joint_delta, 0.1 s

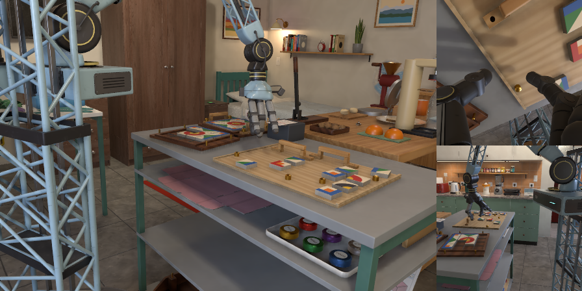R joints 26 42 -14 113 6 28 99, 520 -381 94, -9 -8 -99, -77 -63 12, 56, tips 0 -41 176, 30 124 157, 0 39 178, -30 123 159. Torso joints 658. Camera -655 -899 373, 84 48 -26, 50 -86 3

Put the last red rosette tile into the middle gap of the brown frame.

R556517501461512520513501t500500500i500500500m500501500r500502498
